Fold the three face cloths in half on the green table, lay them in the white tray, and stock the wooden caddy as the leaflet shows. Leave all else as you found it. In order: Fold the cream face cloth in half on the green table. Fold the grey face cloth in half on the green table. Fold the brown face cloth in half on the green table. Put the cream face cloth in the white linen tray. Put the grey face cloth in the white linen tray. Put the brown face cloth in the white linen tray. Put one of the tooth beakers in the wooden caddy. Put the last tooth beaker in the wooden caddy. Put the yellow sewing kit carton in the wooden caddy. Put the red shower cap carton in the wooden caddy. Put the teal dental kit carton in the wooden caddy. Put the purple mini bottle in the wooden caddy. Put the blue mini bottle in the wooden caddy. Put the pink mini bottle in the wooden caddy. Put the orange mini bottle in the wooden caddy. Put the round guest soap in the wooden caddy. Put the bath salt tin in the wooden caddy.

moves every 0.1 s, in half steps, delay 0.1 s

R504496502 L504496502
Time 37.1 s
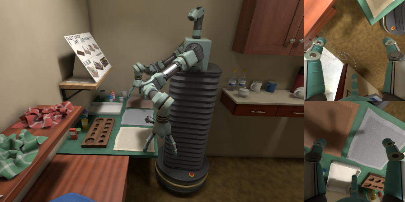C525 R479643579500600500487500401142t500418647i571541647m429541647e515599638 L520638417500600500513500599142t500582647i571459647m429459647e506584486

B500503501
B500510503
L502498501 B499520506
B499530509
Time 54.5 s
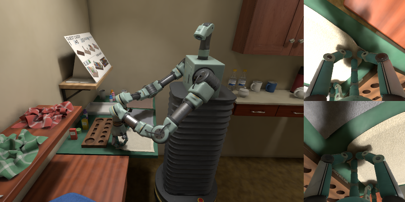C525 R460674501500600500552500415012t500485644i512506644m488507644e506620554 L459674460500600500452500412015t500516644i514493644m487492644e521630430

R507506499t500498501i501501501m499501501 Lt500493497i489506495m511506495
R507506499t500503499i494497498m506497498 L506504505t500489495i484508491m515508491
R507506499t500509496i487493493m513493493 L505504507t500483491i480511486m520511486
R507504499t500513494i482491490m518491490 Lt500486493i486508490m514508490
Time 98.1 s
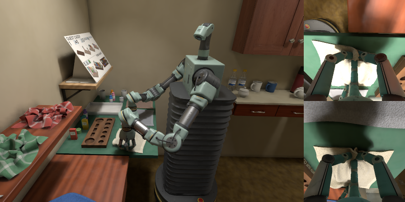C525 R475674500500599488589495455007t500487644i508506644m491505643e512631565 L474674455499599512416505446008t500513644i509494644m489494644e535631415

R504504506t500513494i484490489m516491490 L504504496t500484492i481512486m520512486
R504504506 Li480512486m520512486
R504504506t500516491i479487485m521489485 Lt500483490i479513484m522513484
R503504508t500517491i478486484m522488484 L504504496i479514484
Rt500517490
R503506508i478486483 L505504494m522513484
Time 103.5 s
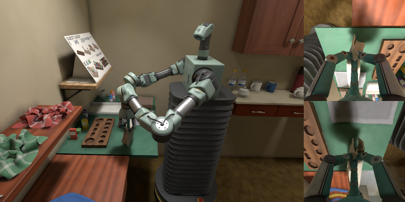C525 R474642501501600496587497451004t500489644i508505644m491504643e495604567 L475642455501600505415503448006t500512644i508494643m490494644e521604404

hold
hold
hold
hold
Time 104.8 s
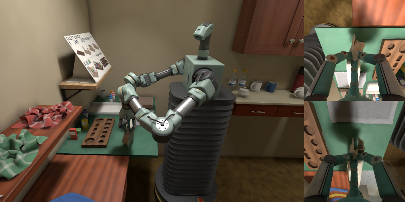C525 R475642501500600495587498451004t500489644i508505644m491504643e495604567 L475642455500600505414502449006t500512644i508494643m490494644e521604404

R541528503499500511500e519542507 L539528502501500512500
R540532505498500513500 L539532502501500512500
R538534504498500513500 L538534504501500512500e545550496
R538534504498500513500 L538534504501500512500e548550497
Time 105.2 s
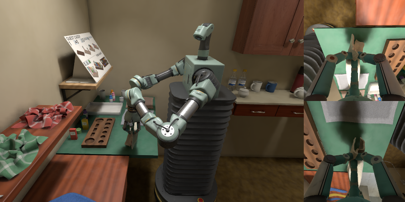C525 R482647501493600494587503451004t500489644i508505643m491504643e498612570 L482648455493600506414497449006t500512644i508494643m490495644e530612401

R538534504498500513500 L538534504500500513500
R538534504498500513500 L538534501500500513500
R538534504498500513500 L538534501500500513500
R538536504500500513500 L538536501500500513500
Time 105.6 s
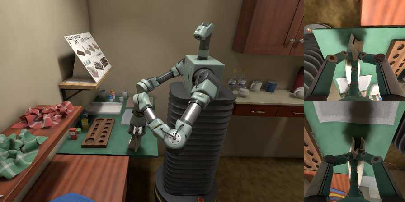C525 R487653501487599493587508451004t500489644i508505643m491504643e501617571 L487653456486599506415491449006t500512644i508495643m490495644e537618401

R538536504500500513500 L539534502500500513500
R537534503500500513500 L539534502500500513500
R537534503500502513500e531544500 L539534502500500513500e563544507
R539534502500502513500 L537534503500498513500e564546510
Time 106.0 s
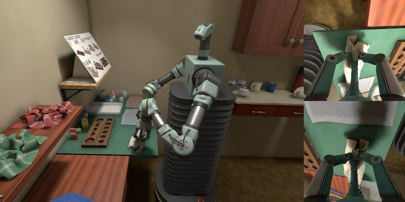C525 R493659501479598493586515451004t500489644i507505643m491504643e505623571 L493659456479598506415485449006t500512644i508495643m489495644e547625400

R539534502500502513500 L537536503498498513500e568544512
R541534503500500513500 L539534502498500513500
R538532504499500511500 L539532502498500513500
R540530505500500509500 L541530503499500511500
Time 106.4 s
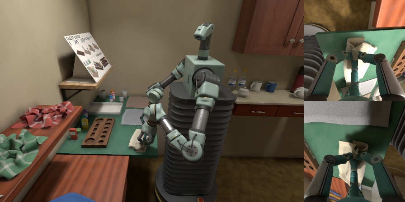C525 R499666501472596493584521451004t500489644i507505643m491504643e511630571 L499666456471596506417479448006t500513644i508495643m489495644e558632401

R534524504501500507500 L535524502498500508500
R528518503501500507500 L529518501
R517508502 L517508502498500504500
hold
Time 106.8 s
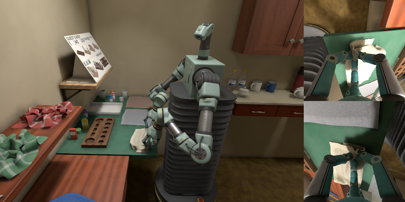C525 R505671501467594494583526451004t500489644i507505643m491504643e516635571 L505671456466594505418474449006t500513644i508495643m489495644e569635402

hold
L502498501
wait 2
R495490502 L496488500
R487478503498500504500 L487478500501500503500
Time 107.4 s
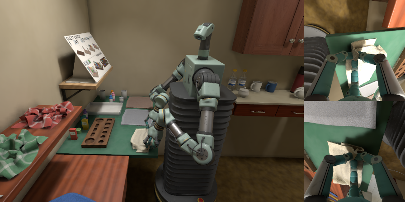C525 R505671501466594494583526451004t500489644i507505643m491504643e516635571 L506671456466594505419473448006t500513644i508495643m489495644e570635402

R474464503497500505500e470470503 L475462501501500507500
R467452504496500509500e455452504 L466452501500498509500
R461446503497500510500e451446504 L462444501499498511500
R461444503496502512500 L459442502499498511500t500482490
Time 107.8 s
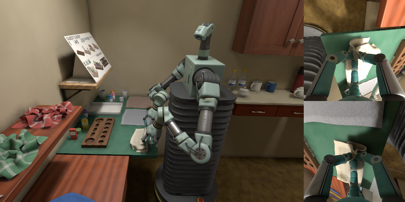C525 R501667501464593492582528451004t500489644i507505643m491504643e512631572 L502667456463593506419471448006t500513644i508495643m489495644e566634401

R459444502496500512500 L461444503501500512500e459490502
R459444502495500513500 L460444500500500513500m523512484e462490503
R457444501495500515500 L459446502503500517500i479513484e470494505
R459446502495500520500 L455446500501500521500e478496504
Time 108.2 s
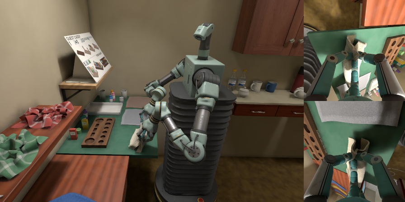C525 R494657501458590491580532450004t500489644i507505643m491504643e506624572 L495658456457590506422466448006t500513644i508495643m489495644e558632401

R456448503495500522500 L455448500502500523500e485502508
R456450503495500524500 L455448500504500524500
R454448502495500524500 L454448502504500524500
R454448502494502526500 L454450502503500526500
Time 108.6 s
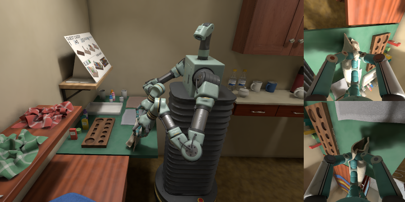C525 R485648501446583488575541449004t500488644i507505643m491504643e503619573 L486648455445583507427457447006t500513644i507495643m489495644e555631402

R454452502494502526500 L453452501503500526500
R452458503495500524500 L453458501503500526500
R447468503495500524500 L446468500504500524500e496518521
R441480502495500524500 L442480500502500523500e500524527
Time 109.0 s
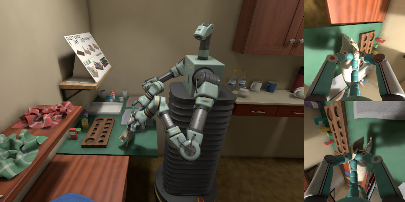C525 R476640500435574485569550447004t500488644i507505643m491503643e501617575 L477640455434574509434447446006t500513645i507495643m489496644e553633404

R438490503495500524500e503504521 L437490500502500523500t500481489e504528529
R436496502495500524500e502500523 L436496499501500525500
R436498503495500524500e497496523 L436498499503498526500
R436498502493500523500 L437498500504500524500
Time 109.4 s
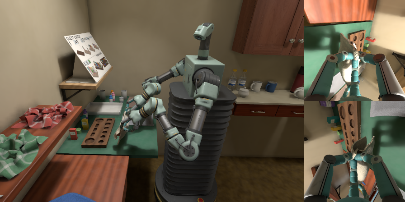C525 R466638500426566484562556446004t500488644i507505643m491503643e501617577 L467639455426566509441441445006t500513645i507495643m489496644e553636408

R445498502495498520500 L446498500503500521500
R457498501496500516500 L457496501501500516500
R477498502497500510500
R492498503 L490496502
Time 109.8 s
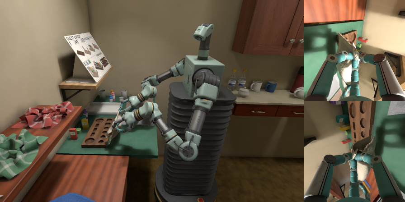C525 R455638500419555482555562444004t500488644i507504643m491503643e500615580 L456638455417556510449434444006t500513645i507495642m489496644e553639411

hold
hold
hold
hold
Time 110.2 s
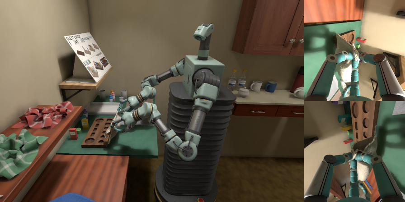C525 R454638500418554481554563444004t500488644i507504643m491503643e500614581 L455638455417555510450434444006t500513645i507495642m489496644e553639411

hold
hold
hold
hold
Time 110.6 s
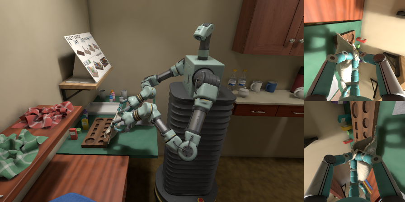C525 R454638500418554481554562444004t500488644i507504643m491503643e500614581 L455638455417555510450434444006t500513645i507495642m489496644e553639411

hold
hold
hold
hold
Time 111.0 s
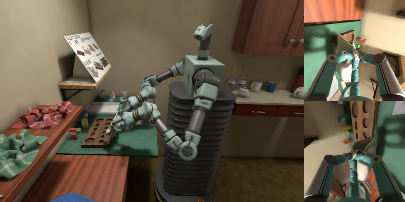C525 R454638500418554481554562444004t500488644i507504643m491503643e500614581 L455638455417555510450434444006t500513645i507495642m489496644e553639411

hold
hold
hold
R502504501499500502500 L504504502500500504500
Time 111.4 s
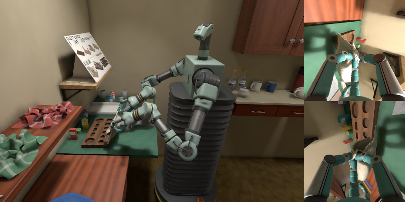C525 R454638500418554481554562444004t500488644i507504643m491503643e500614581 L455638455417555510450434444006t500513645i507495642m489496644e553639411

R502512501499500506500 L502512501501500507500
R502526501497500510500 L501526503502500510500
R501534503496500512500m523489483 L501532503503500513500
R503538504495500513500 L504538504502500514500
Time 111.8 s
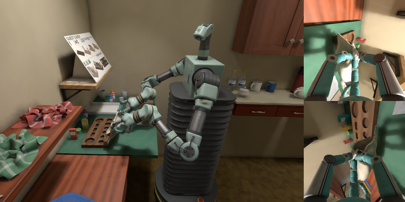C525 R454641500416551481552564443004t500488644i507504643m491503643e501617581 L455641455415552511452433444006t500513645i507495642m489496644e557641412

R507538504495500513500t500518489 L509538504502500514500
R517536502496500512500 L516536504502500514500
R524532501497500510500 L523532503501500512500e551520514
R530530502498500508500 L529530501502500510500
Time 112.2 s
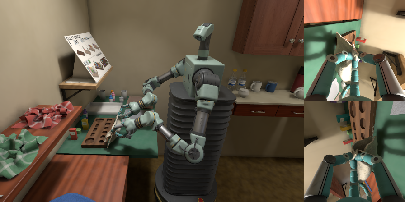C525 R455647500413546480548566442004t500488644i507504643m491503643e504620582 L456647455412545511457430443006t500513645i507496642m489496644e563643413

R532528503498500508500 L532528503501500507500
R534528504499500506500 L535528502501500507500
R534528504499500506500 L534526504501498507500
R534528504499500506500 L535526502501498507500
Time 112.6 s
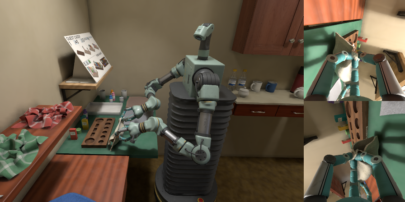C525 R460653500411541480545568442004t500488644i507504643m491503643e508626582 L461653455409541512461428443006t500513645i507496642m489496644e575646415

R535528502496500507500 L532528503501500507500
R534526504 L533528501
R535526502499500506500 L535528502500500504500
R535524502e517518497 L535524502500500504500
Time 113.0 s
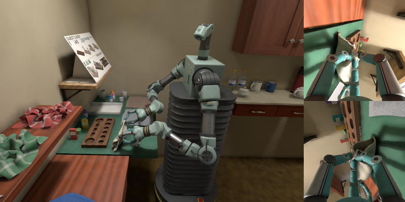C525 R465658500410538479543568441004t500488644i507504643m491503643e511630582 L466657456408538512463427442006t500513645i507496642m489496644e581647416

R537524503 L537522503
R537520503499500502500 L537520503
R538520504 L538520504
R532516503 L533516501
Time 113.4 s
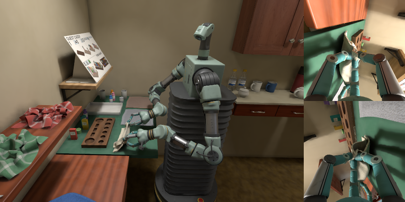C525 R471662500409537479542569441004t500488644i507504643m491503643e515633582 L472662456407536512464427442006t500513645i507496642m489496644e589648417

R528512503 L526512502
R515506501 L515506501
hold
hold
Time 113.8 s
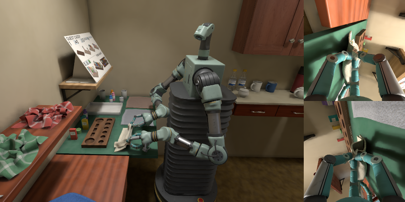C525 R476665500409536479541569441004t500488644i507504643m491503643e518636581 L476665456407536512464427442006t500513645i507496642m489496644e594647418

hold
hold
R504496502t500515491i482489487m520491486 L504496502t500484490i482511488m520510486
R505496503499500497500t500502497i496497496m506499495 L506496501499500497500t500496496i496503497m507502495
R507498504500500496500t500487501i512507503m489508502 Lt500511501i513493503m491493502
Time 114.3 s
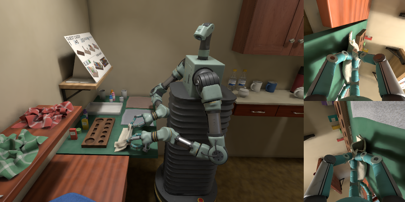C525 R476665500409537479542569441005t500487644i507504643m491503643e518637581 L476665456408536512464427442007t500514645i507496642m489496644e594647418

R507498504t500483502i519511504m483512503 L506498501500500496500t500516502i519489504m485489503
R505498503502500496500t500482503i521512504m480513504 L506498501500500496500t500517502i520488504m483488503
R506496501t500491501i512507502m489507502 L508498502t500509501i512493502m489493502
R506496501500500496500i504502501m496502501 L508496502497500496500t500502500i504498501m496498501
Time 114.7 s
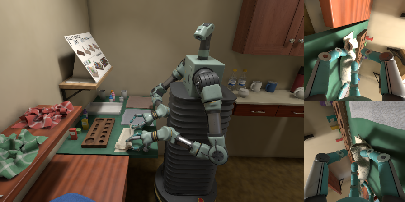C525 R477665501410539479543568441045t500469647i526515647m474515646e518637582 L477665455408539512462428442045t500531647i526485646m474485647e594647417

R508498502500500496500t500501500 L507498504497500496500
L505498503498500495500
R507498504502500496500 L507498504500500496500
R510498503502500492500 L511498501499500493500
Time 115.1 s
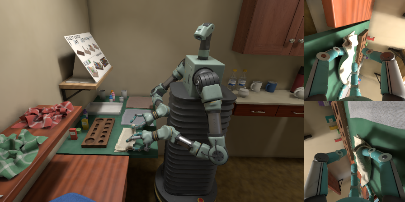C525 R478665501411541480545568441044t500470647i526515647m474515647e519637582 L478665456410541511460428443045t500530647i527485647m473485647e594646416

R517498502502500487500 L517498502499500488500
R524498501504500479500 L524498501497500479500e490494488
R533500501506500474500 L532498503496500471500e483494485
R536498500506500470500e507508490 L537498503496500469500e477494484
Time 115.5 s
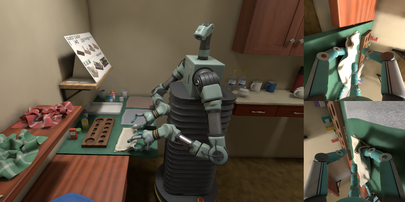C525 R480665501415549480550565443044t500470647i526515647m474515647e519638582 L481665456413548511455431443045t500530647i526485647m473485647e593645415

R535494502507500468500 L537494503496500469500
R529480501506500470500 L528482503496500469500
R521468502508500471500 L520468501496500469500
R515458501507500472500 L514456503496500471500
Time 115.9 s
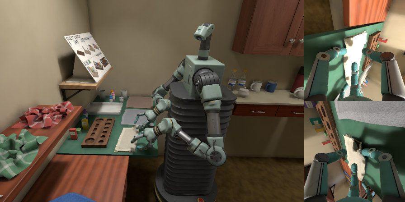C525 R486665501425564482561557445044t500470647i526515647m474515647e521640580 L487665456423564509443439445045t500530647i526485647m473485647e589644412

R513454502507500472500 L513452502496500471500
R513452502507500472500 L513450502496500471500
R513452502506500474500 L513452502496500471500e412490496
R510458503505500478500 L510458503496500476500
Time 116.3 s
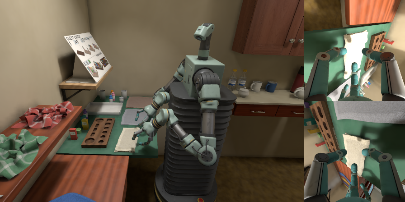C525 R488657501439578486571547448044t500470647i526515647m474515647e525643571 L489657456437577508432450446045t500530647i526485647m473485647e573643410

R508468502505500482500e522512453 L508468502496500480500
R505480503 L506480501
hold
hold
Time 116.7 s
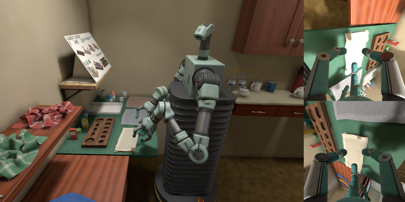C525 R489653501445583487575542449044t500470647i526515647m474515647e528645565 L490653456443582507428455446045t500530647i526485647m473485647e565641409

hold
hold
R500498518500500496500t500492500i507504500m493504500 L499498520500500496500t500508500i507496500m493496500
R498498539498498490500t500487500i511506500m489507500 L495498540500502491500t500513500i511494500m489493500
R494500569497498483500m490506500e497500555 L491500572502502483500i510494500e418510548
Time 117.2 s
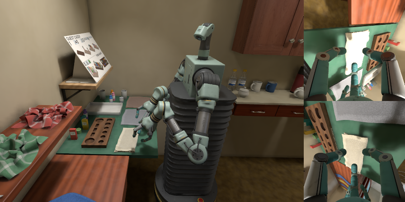C525 R489653503447584487576540449056t500464647i531518647m469518647e529645566 L490653458445583507427457447057t500537647i531482647m469482647e562641410

R490500591497498479500e472480591 L488500595505502478500e396506560
R487500606498498477500e451458621 L485500609506502474500e379486553
R487500610499498475500e442440639 L486500612505504473500e370462540
R488502608498498472500e454432640 L485500609505504473500e370444531
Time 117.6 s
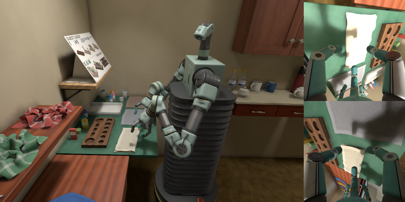C525 R488654517456589486580531449069t500457647i537521647m463521647e525643578 L488654472456589510422467447070t500543647i537479647m463478647e549641418

R489502606498498472500e470434635 L488500608505502473500e382448544
R489500606497498474500 L488500608506502474500e396458560
R488500608497498474500 L489502611506502474500e405460569
R489502606497498474500 L487502610506504474500
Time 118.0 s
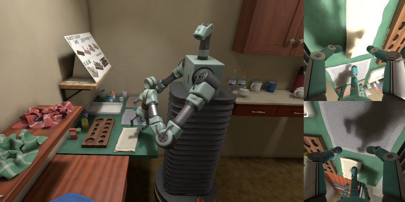C525 R486655537473595484585516450070t500457647i537521647m463521647e521631606 L486655493472595513417483447070t500543647i537479647m463478647e524631428

R487504606500498473500 L486502607505502473500
R488512604502498474500 L486510607502502474500
R486518603503498477500 L487516606499502475500e458494606
R487526601505498478500 L485526605497502479500e470502613
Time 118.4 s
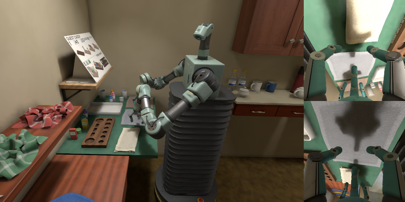C525 R484656553486598484587504451070t500457647i537521647m463521647e524627616 L484656509486598515415495448070t500543647i537479647m463478647e515627438

R488528595507498481500 L485528600496502480500e478504614
R491526580508498484500 L488526586497502483500e485502600
R494520562506500487500 L492520565497500487500e492500579
R495510536 L496510538499500493500e498500548
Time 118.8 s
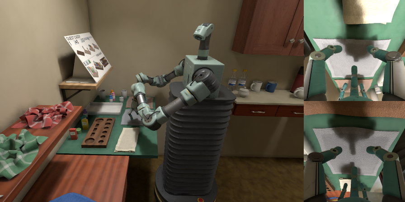C525 R482661569498599487588496452070t500457647i537521647m463521647e529624625 L482662526498599512414505449070t500543647i537479647m463478647e510627457

R499504515502500496500 L499502515499500497500
L502498501
hold
hold
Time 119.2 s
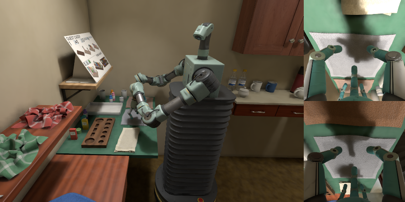C525 R482663572500599487587494452070t500457647i537521647m463521647e530624627 L481663529500599512414506449070t500543647i537479647m463478647e510627463

hold
hold
R502496496 L502498496
R501496494
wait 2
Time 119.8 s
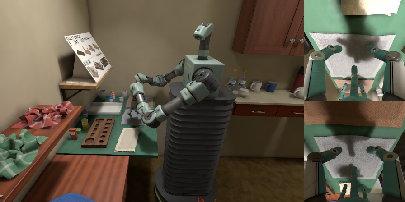C525 R481663572500599488587494452070t500457647i537521647m463521647e529624626 L481663529500599512414506449070t500543647i537479647m463478647e510627462

hold
hold
R503504499 L502502496
R503510499 L502510496
R503520499 L504520497
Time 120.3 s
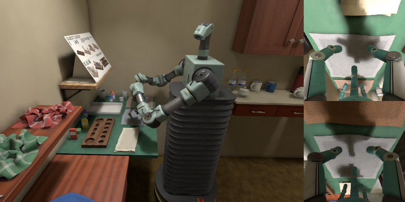C525 R481663572500599488587494452070t500457647i537521647m463521647e530624626 L481664529500599512414506449070t500543647i537479647m463478647e510627462

R503526499e511526483 L504526497
R503532499e514530480 L505530498502498501500
R504532500503498499500e514530480 L504530497
R503526499 L504526497
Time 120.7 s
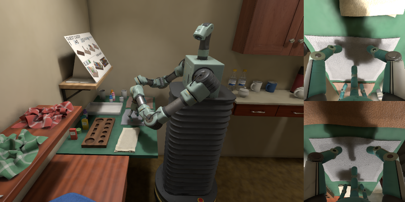C525 R481668572500599488587494452070t500457647i537521647m463521647e532627624 L481668529500599512414506449070t500543647i537479647m463478647e512630463

R503520499 L503520499
hold
R503504499
R501498498499500502500
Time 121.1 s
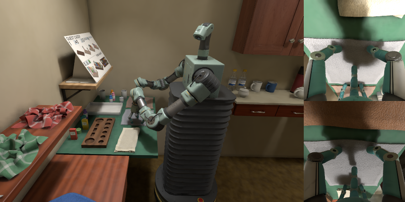C525 R482672572501599489588494453070t500457647i537521647m463521647e533631622 L481672529500599512415506448070t500543647i537479647m463478647e515633463

hold
hold
hold
R504500497 L501500498
R504502497 L501502498
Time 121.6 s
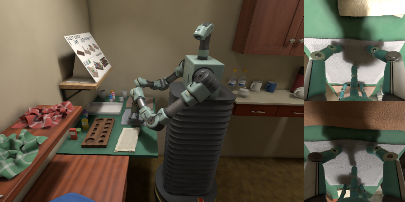C525 R482672572500599488588494453070t500457647i537521647m463521647e534631622 L481672529500599512415506448070t500543647i537479647m463478647e515633463

R504504497 L503504499
R501504498 L503504499
R501504498 L503506499
R501506498 L503506499
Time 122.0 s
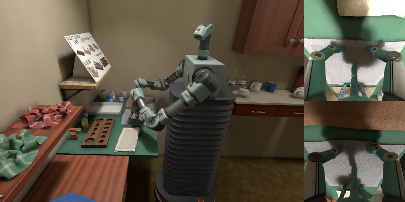C525 R482673572500599488588494453070t500457647i537521647m463521647e534632622 L481673529500599512415506448070t500543647i537479647m463478647e516634464

Ri500501499 L503506499
hold
Rt500499500
L503502499
R502504496
